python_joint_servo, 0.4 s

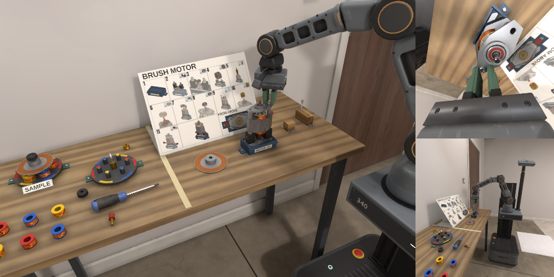R joints 65 22 94 0 65 71, 258 -422 174, -1 2 -100, 70 -72 -2, 13. Torso joints 433. Base. Camera 777 345 634, -29 -78 -56, -92 39 -6
arm.servo_j([1.131, 0.382, 1.635, 0.001, 1.143, 1.238])
arm.gripper.move(0.013)
torso.move(0.433)
base.move(0.000, 0.000, 0.000)

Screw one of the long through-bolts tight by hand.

arm.servo_j([1.129, 0.385, 1.631, -0.001, 1.140, 1.117])
arm.gripper.move(0.000)
